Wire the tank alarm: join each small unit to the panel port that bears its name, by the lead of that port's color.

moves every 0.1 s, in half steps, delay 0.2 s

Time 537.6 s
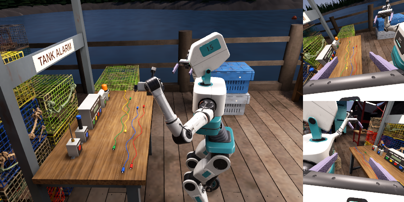C525 R553629662457530415412504546128e606680730 L488617553486547587599510511128e532650479

hold
B498500504
B492500514
B485500527
L504498496 B477499539
B471499551
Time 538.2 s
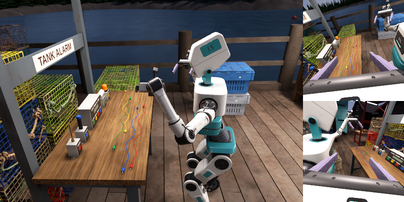C525 R553629661459530414410504544128e605680730 L491617549484547587599510513128e536650477

R501500499 B466498560
L503500497 B462498567
L501500499 B459497571
B459497573
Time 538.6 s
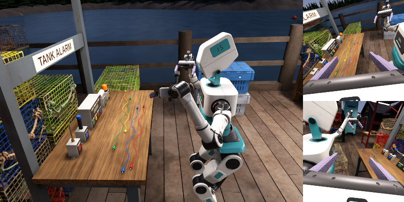C525 R557629649474530408404504528128e597680726 L514617528469547583595510530128e567650466

B459497572
B461497569
B464498564
R499500501 B469498556
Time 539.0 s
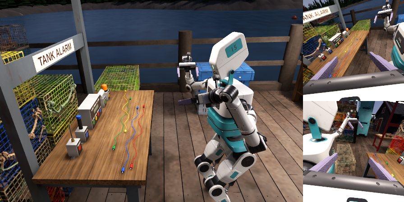C525 R565629634495530405400504506128e586680719 L550617507452547574586510550128e615650458

B475499546
B481499534
B488500521
R499500501 L496500501 B496500509
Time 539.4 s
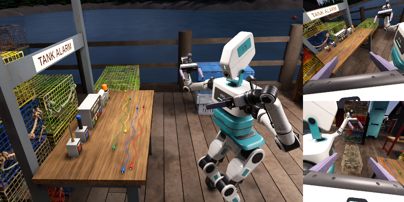C525 R572629626509530405400504491128e579680712 L576616498441547566577510563128e654650460

L494502503 B504500508
L496502501 B511500518
B517501532
L502500496 B524501544
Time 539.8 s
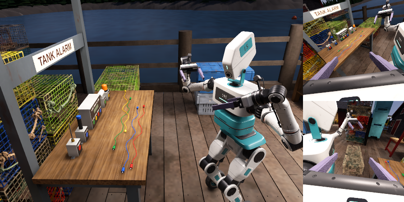C525 R573629623514530405401504487128e576680709 L583617496438547563574510566128e662650461

B530501555
B534502563
B537503569
L503500497 B538503572
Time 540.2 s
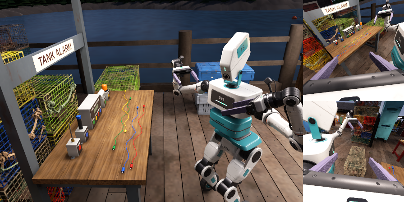C525 R559629606528530409404504472128e554680694 L589616481429547553563510577128e671650459

R500500497 B539503573
B538502571
B536502566
B532502560
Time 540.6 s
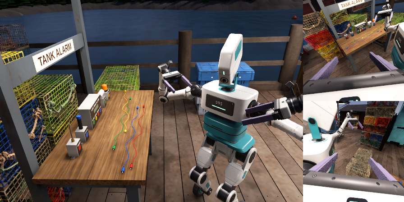C525 R547629580545530416412504454128e520680662 L600616464420547538547510588128e686650459

B527502551
B521501540
L500500503 B515500528
L497500503 B508500515
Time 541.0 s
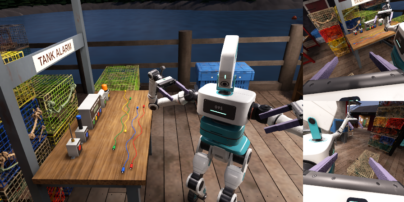C525 R539629554560530426422504438128e498680630 L613617449415547522530510595128e699650461

R498500504
hold
hold
hold
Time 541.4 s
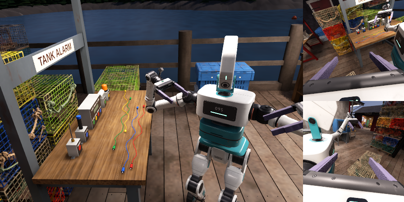C525 R538629546564530429425504434128e493680619 L617617446413547518525510596128e702650462

hold
hold
hold
R479512504501502501460
R454526507503506500460
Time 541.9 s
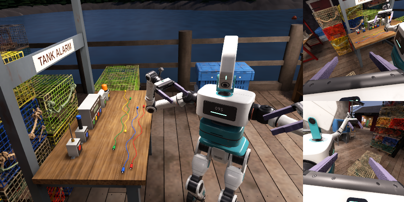C525 R538629546564530429425504434128e493680620 L617617446414547518525510596128e702650462

R435538509504510502460
R422546510506514503500
R412552511507516504460
R409554511507518504460e522516532
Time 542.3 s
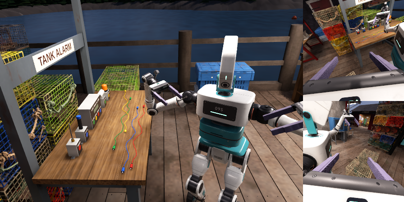C525 R527635548560532426422504438105e495685619 L617617446413547518525510596128e702650462

R408556512508518503500e528500562
R408556512510520505500e526492563
R408556510508522506500e522490550
R408556510508522506500e519492537
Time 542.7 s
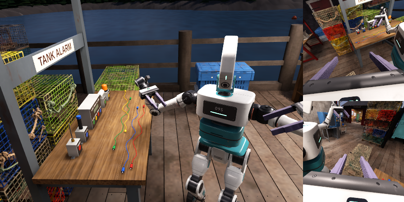C525 R509646550551536422415506448055e500689625 L617617446413547518525510596128e702650462

R406556511510522505500
R408558510510522505500
R409558508510522505500e511490523
R406558508510522505500e509486527
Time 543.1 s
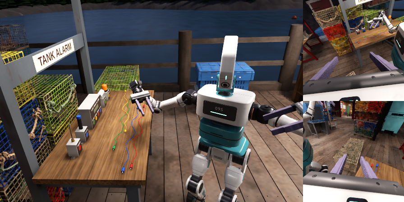C525 R488658552536542417408505462055e504688633 L617617446413547518525510596128e702650462

R406560508508522506500e504492513
R408560507508522506500
R409562505510522505500
R411562504508522503500
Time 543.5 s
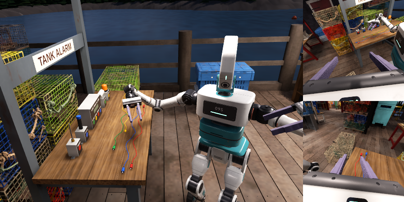C525 R465673554520549415402504480055e505687637 L617617446413547518525510596128e702650462

R412564503507520504500
R415566500507520504500
R417568496507518504500
R421568492504516504500
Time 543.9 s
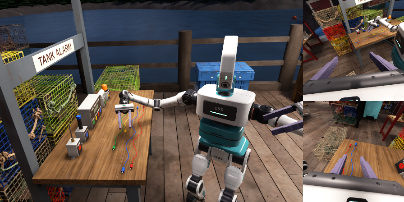C525 R445688556506555417400502495055e504685636 L617617446413547518525510596128e702650462

R434566485503512503500
R451562480
R470546479501504501500
R485532481
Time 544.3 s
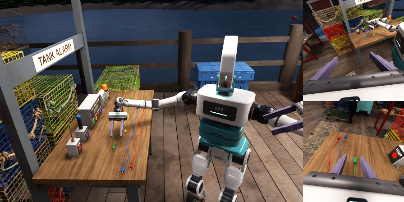C525 R431701554497558418400501504055e501683633 L617617446413547518525510596128e702650462

R495516489
R497504494
hold
hold
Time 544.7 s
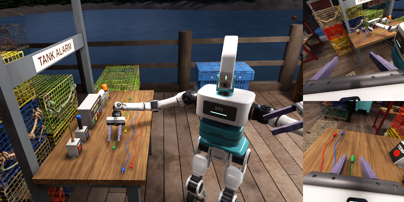C525 R427709550496558419400500505055e499684630 L617617446414547518525510596128e702650462

hold
R502510493500500500476
R500522486
R499526482
R499524482
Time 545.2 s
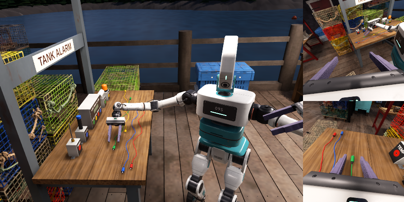C525 R427709550496558419400500505055e499684629 L617617446413547518525510596128e702650462

R500524486
R500520492
R500514494
R499510496
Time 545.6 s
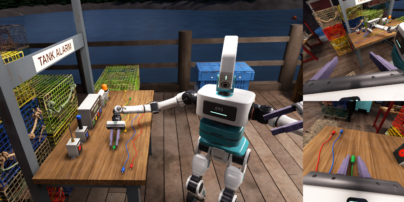C525 R427715546496558419400500505030e499687627 L617617446414547518525510596128e702650462

R499506499
hold
hold
hold
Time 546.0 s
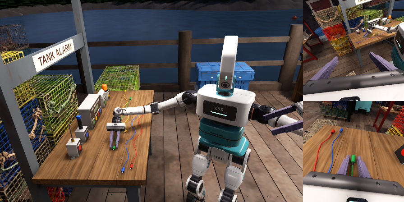C525 R427718545496558419400500505030e499687626 L617617446413547518525510596128e702650462

hold
R501504501
hold
hold
R501504501500500500470
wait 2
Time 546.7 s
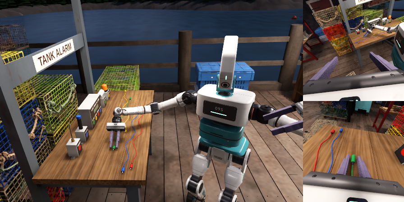C525 R427718545495558418400500506030e500688626 L617617446413547518525510596128e702650462

hold
hold
hold
hold
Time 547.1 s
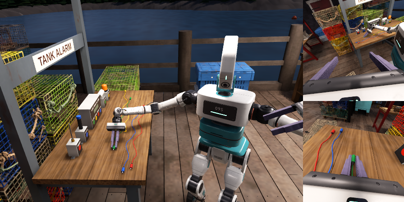C525 R427718545496557418400500505016e500688626 L617617446413547518525510596128e702650462

hold
R497492503
R498472507
R494450517500508500500
R490442534500520500500e514492533
R486448546500528500500
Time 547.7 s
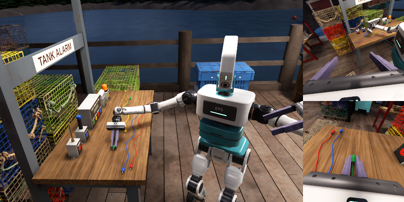C525 R427715546495558418400500506016e500687627 L617617446414547518525510596128e702650462

R483458555500532500500
R480468557499536499500
R481476559499536499500
R481482559500536500500
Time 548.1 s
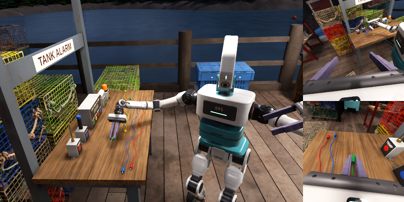C525 R424705554482558421402500522016e504686636 L617617446413547518525510596128e702649462

R480486557500536500500
R478490559500536500500
R480494557500536500500
R480498557500536500500
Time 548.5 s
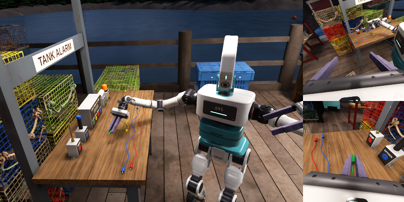C525 R419700569458558430414500551016e512690642 L617617446413547518525510596128e702649462

R478498556501536501500
R478500556501536501500
R478502556500536500500
R477504557500536500500
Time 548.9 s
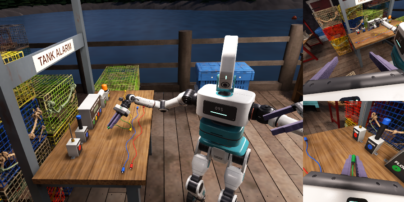C525 R415699580443557442429500570016e517692644 L617617446413547518525510596128e702649462

R477506557501536499500
R477508557501536499500
R475510559500536500500
R470514558500536500500
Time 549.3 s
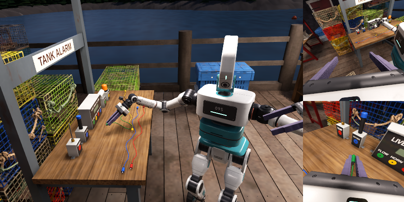C525 R409699594427558462454500589016e520694645 L617617446414547518525510596128e702649462

R465518560500536500500
R460520557500536500500
R453524552500536500500
R446524542501530501500
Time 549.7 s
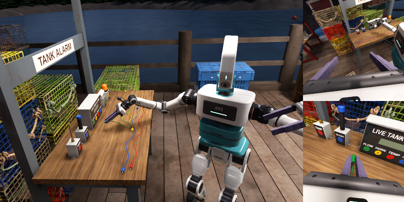C525 R403702606421558481477500597016e519695644 L617617446413547518525510596128e702649462

R444524528501522501500
R449516515500512500500
R460508507
R474504502
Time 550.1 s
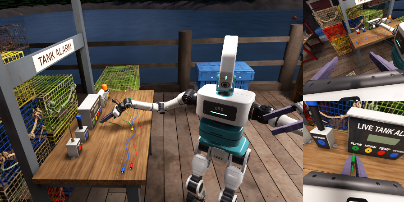C525 R392707616418558501501500600016e513694639 L617617446413547518525510596128e702649462

hold
hold
hold
hold
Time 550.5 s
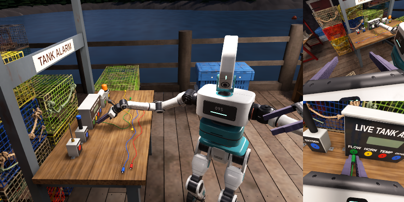C525 R385709618419558504505500600016e509691637 L617617446413547518525510596128e702649462

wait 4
R500498497
hold
hold
R500500500
R499500501
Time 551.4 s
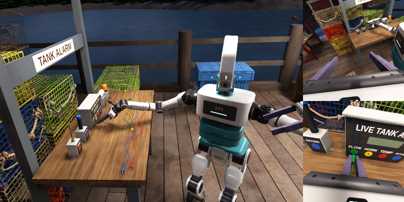C525 R385709617418558503504500600016e509691637 L617617446413547518525510596128e702649462

R494498500
R489496500
R487498501
R487500501
R486500500
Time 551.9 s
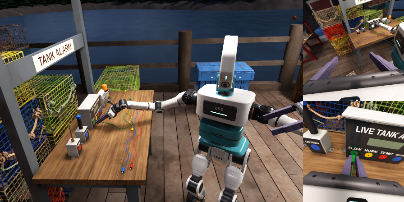C525 R383708617418558503504501600016e508690637 L617617446413547518525510596128e702649462

R483498499
R483498499
R480498499
R476498501
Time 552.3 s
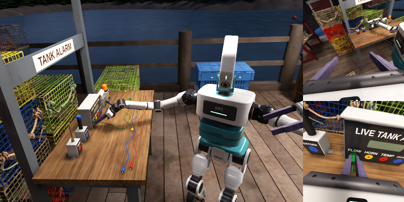C525 R381708617419559504505500600016e505688635 L617617446413547518525510596128e702649462

R477498502
R479498501
hold
hold
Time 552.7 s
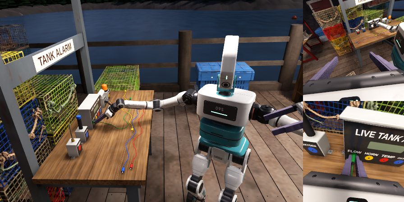C525 R379709617420560504505500600015e504686635 L618617446413547518525510596128e702649462

R487498501
R494498500
R499498499
R501496499
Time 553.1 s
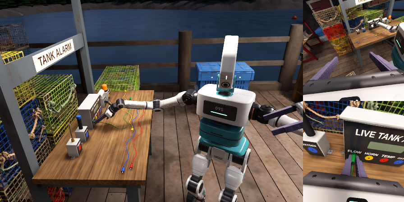C525 R379709617419559504505500600015e504686635 L617617446413547518525510596128e702649462

hold
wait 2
R501496499501500501539
hold
hold
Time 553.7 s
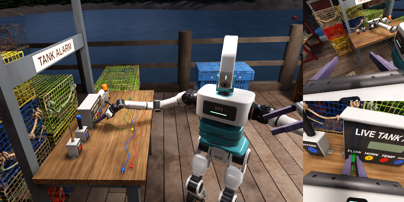C525 R379709617419558504505500600015e505687635 L617617446414547518525510596128e702649462

hold
hold
hold
R507494499
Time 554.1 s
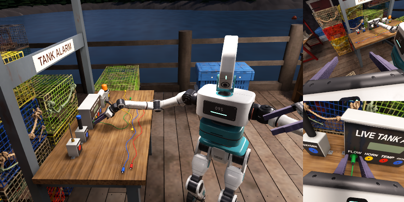C525 R380708617418558504505500600053e505687635 L617617446413547518525510596128e702649462

R520476498
R530464497500492500500
R536466494499478499500
R540472493499468499500
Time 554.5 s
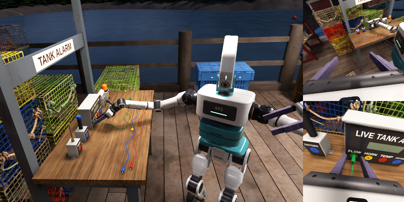C525 R382705617418558504505500600054e506687636 L617617446414547518525510596128e702649462

R543474490500466500500
R543480490500466500500
R541484489500464500500
R541490489501464499500
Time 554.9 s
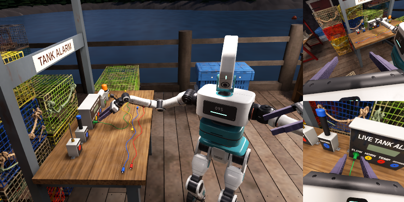C525 R390699615420558487484500599054e512689642 L617617446414547518525510596128e702649462

R540492490501466499500
R540494490500466500500
R541496489500464500500
R541498489501464499500
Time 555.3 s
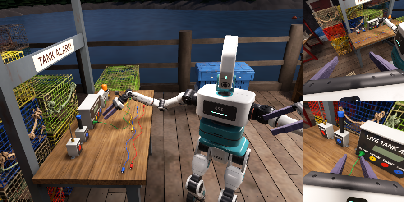C525 R400696613426558466458500591054e516691645 L617617446413547518525510596128e702649462

R541500489501464499500
R541502489500464500500
R543502490500464500500
R543504490501466499500
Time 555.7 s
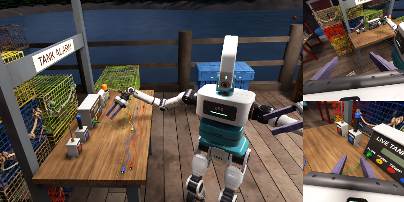C525 R409695611438559447435500576054e517690646 L617617446413547518525510596128e702649462

R543506490501466499500
R544508489500464500500
R544510489499464499500
R544510489499466499500
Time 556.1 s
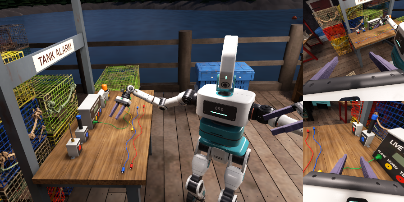C525 R419696609455559433417499556054e517689647 L617617446413547518525510596128e702649462

R546512487501466499500
R546518485501464499500
R546522485500464500500
R543526482500468500500
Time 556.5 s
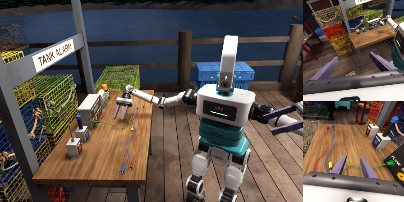C525 R429698606474559423405500532054e515687647 L617617446413547518525510596128e702649462

R538530479501472499500e497494503
R529532478501480499500e501496504
R515530481e507506502
R506522486500498500500
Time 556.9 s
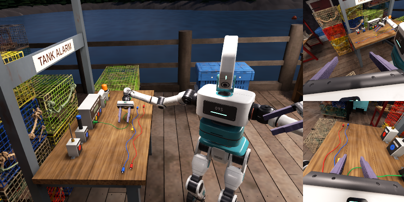C525 R438704602494559419400500507054e514685647 L617617446413547518525510596128e702650462

hold
hold
R500500500
hold
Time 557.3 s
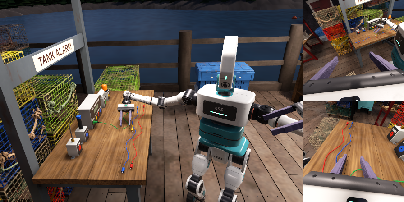C525 R441709599498559420400500503054e515686647 L617617446414547518525510596128e702649462

hold
R515500505500498500500
R535500511
R546500514500496500500e536512521
R548500516500494500500e536500527
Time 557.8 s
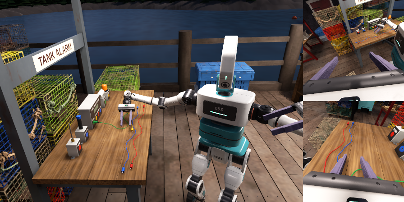C525 R442709599498559420400500502054e516687648 L617617446414547518525510596128e702649462

R541500514499494499500e530496524
R528500509e522496518
R513500505
R504500502
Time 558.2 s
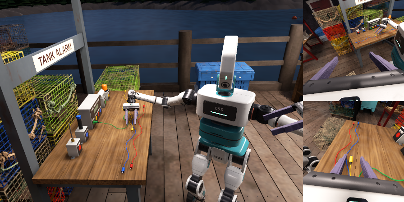C525 R452709603501559419400500499054e524688653 L617617446413547518525510596128e702650462

hold
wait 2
R502514490500498500469
R502526482
R502530482
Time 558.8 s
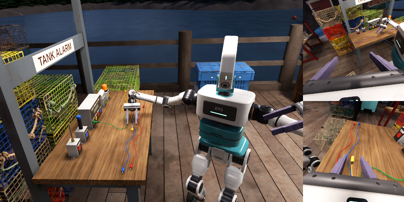C525 R453709603501559419400500499054e525688654 L617617446413547518525510596128e702650462

R500526486
R502520490
R500514494
R500508497
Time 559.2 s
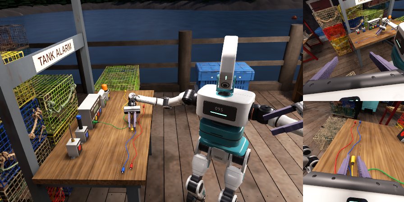C525 R454715600502559419400500498023e526691653 L617617446414547518525510596128e702650462

hold
R500500500
hold
hold
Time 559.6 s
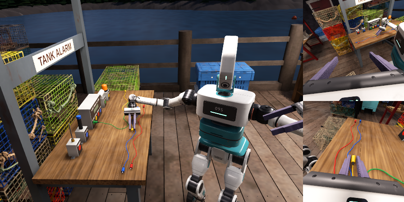C525 R454717599502559419400500498023e526691652 L617617446413547518525510596128e702650462

hold
R500500500501500501477
hold
hold
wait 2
